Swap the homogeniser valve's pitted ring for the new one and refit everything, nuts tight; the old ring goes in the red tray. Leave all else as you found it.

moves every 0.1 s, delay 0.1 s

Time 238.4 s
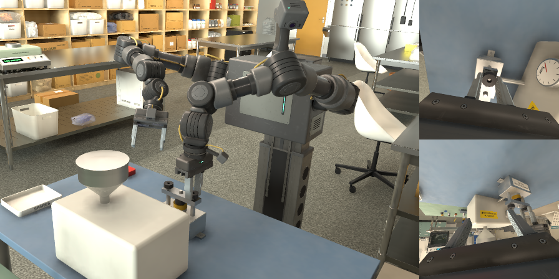C520 R459621549498568427600508504080e425558649 L499639504500600501430500429028e558550520

L501500497499560500500e501500499
L501500497499559500500e501500499
L500500497499560501500
L500500497499560501500e501498500
L500500497499560501500e501500499
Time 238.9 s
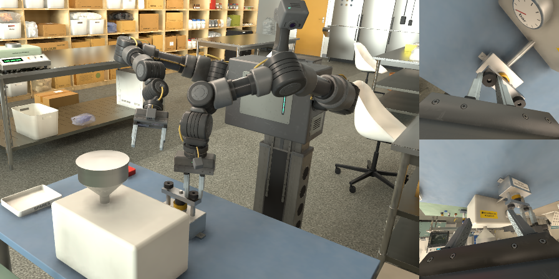C520 R459621549498568427600508504080e425558649 L499639504500600501403500522028e558550521

L499500497499559501500e502503497
L499500497499559501500e502501498
L499500497499560501500e502500498
L499500497499561501500e502498499
L498500498499560501500e503499498
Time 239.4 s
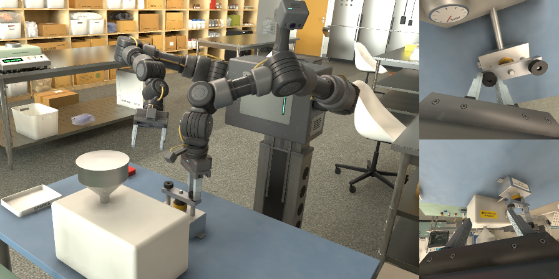C520 R459620549498568427600508504080e425558649 L499639504501600500468500595028e558550521

L498500498500559501500e503500498
L498500498500559501500e501500499
L498500499500560501500e501501498
L499500499500561501500e501501498
L499500499500558501500
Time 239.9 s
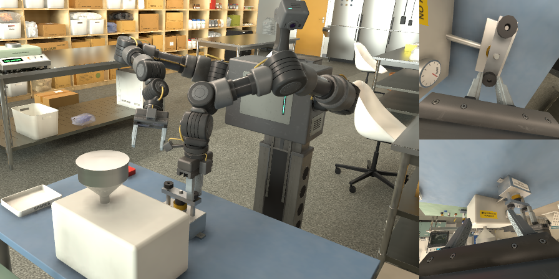C520 R459620549498568427600508504080e425558649 L499639503500600500563500578028e558550521

L499500500500545500500
L499500500500532500500
L499500500500524500500
L499500500500523500500
L500500500500523500500
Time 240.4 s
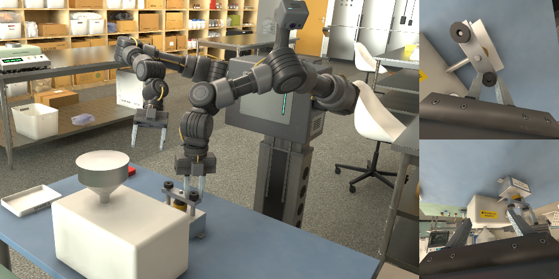C520 R459620548498568427600508504080e425558649 L499639503500600500598500518028e558547522

L500500500500521500500
L500500500500514500500e501500499
hold
L500500500500503501500
hold
